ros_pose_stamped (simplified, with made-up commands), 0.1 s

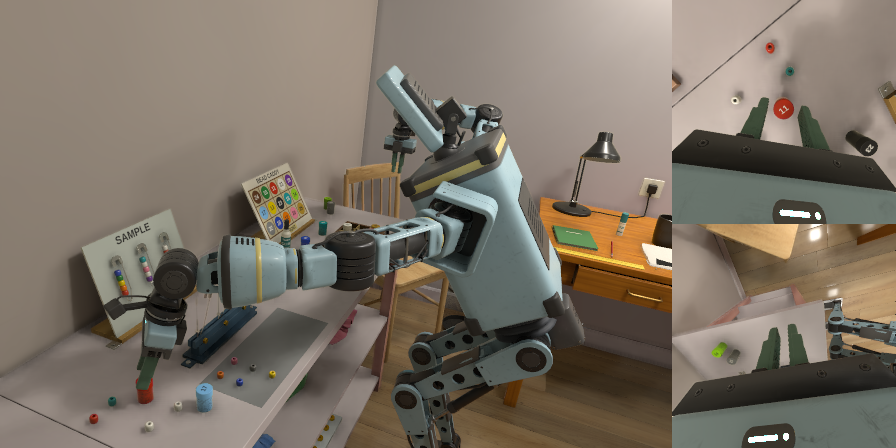R 380 -424 182, 1 -1 -100, -100 2 -1, 13. L 504 791 61, 23 21 -95, 65 -76 -1, 42. Base. Camera -43 1348 677, 32 -87 -38, -92 -37 8
right_pose: {position: {x: 0.3796, y: -0.4240, z: 0.1824}, orientation: {x: 0.701, y: -0.713, z: 0.004, w: 0.000}}
right_gripper: {position: 0.0128}
left_pose: {position: {x: 0.5038, y: 0.7909, z: 0.0612}, orientation: {x: -0.926, y: -0.343, z: -0.146, w: 0.060}}
left_gripper: {position: 0.0423}
base: {forward: 0.0000, left: 0.0000, turn_left: 0.000}

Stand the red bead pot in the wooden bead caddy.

right_pose: {position: {x: 0.3797, y: -0.4238, z: 0.1824}, orientation: {x: 0.701, y: -0.713, z: 0.004, w: 0.000}}
left_pose: {position: {x: 0.5037, y: 0.7909, z: 0.0452}, orientation: {x: -0.926, y: -0.343, z: -0.146, w: 0.060}}
